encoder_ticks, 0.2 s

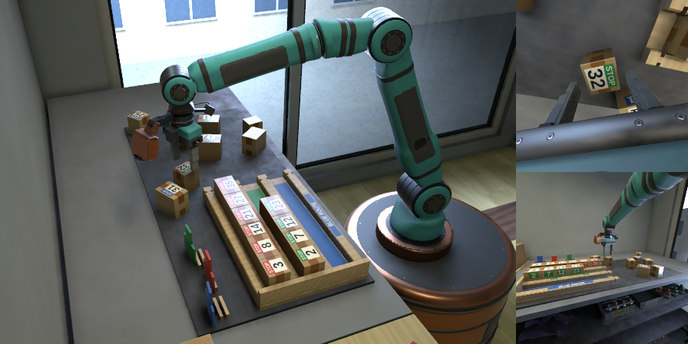R joints -11 18 86 1 76 -33, 818 152 98, 0 0 -100, -69 72 1, 66. Camera 677 1324 852, -4 -83 -56, -100 5 0
1924,2257,3021,2054,2916,1672,66

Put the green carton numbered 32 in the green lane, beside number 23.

1924,2259,3048,2053,2882,1676,66
